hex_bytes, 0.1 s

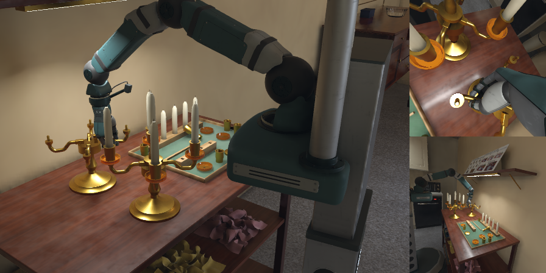R -285 587 1313, 21 80 56, -20 59 -78, 4, tips 15 37 124, 24 56 125, 6 56 125. Base. Camera 1503, 1 40 92, 100 -2 0

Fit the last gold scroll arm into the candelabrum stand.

7FF80A80E7FF7F5808FFF800800800800800800800800800800800800
